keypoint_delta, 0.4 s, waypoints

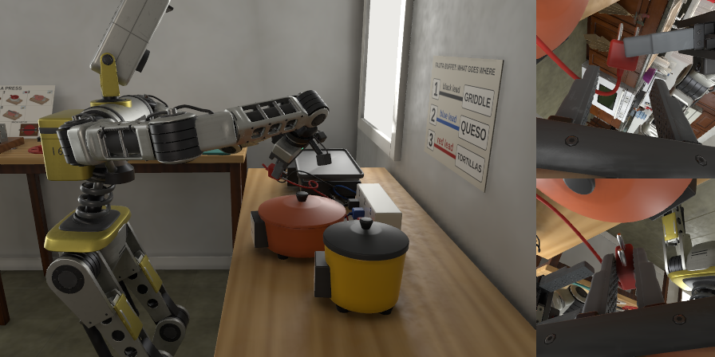R 26 292 1028, -29 79 54, -54 33 -78, 17. L 27 269 1094, -29 38 -88, -1 -92 -40, 51. Base. Camera 504, 0 29 96, 100 1 0

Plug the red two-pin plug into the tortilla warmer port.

R500500500491505487509494513 L483521454499501501495500503
